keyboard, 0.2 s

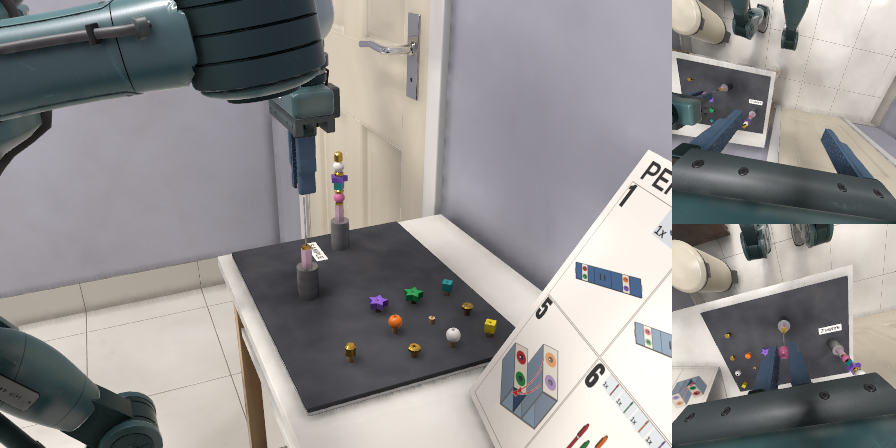R -47 273 700, 0 100 0, -35 0 94, 15. L -169 80 894, 0 100 0, -32 0 95, 110. Base. Camera 1210, -1 43 90, 100 3 0

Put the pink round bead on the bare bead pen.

R> a1 f7 x5
